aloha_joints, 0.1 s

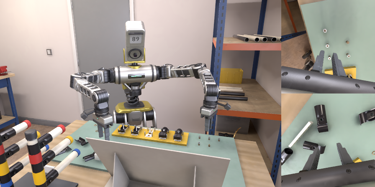R joints 98 33 -102 63 -80 86 -91, 569 -242 90, -1 0 -100, -86 -50 0, 47. L joints 103 34 -118 57 111 -80 59, 578 302 82, 0 0 -100, 65 -76 0, 22. Torso joints 402. Base. Camera 1484 -220 582, -94 17 -29, 18 98 -2
[1.804, 0.593, -2.057, 0.993, 1.930, -1.390, 1.024, 0.20, 1.704, 0.570, -1.783, 1.097, -1.400, 1.501, -1.588, 0.43, 0.402, 0.000, 0.000, 0.000]

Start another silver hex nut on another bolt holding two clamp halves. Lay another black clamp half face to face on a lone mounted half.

[1.802, 0.579, -2.111, 0.964, 1.972, -1.357, 1.439, 0.20, 1.675, 0.545, -1.784, 0.932, -1.404, 1.495, -1.678, 0.43, 0.403, 0.000, 0.000, 0.000]
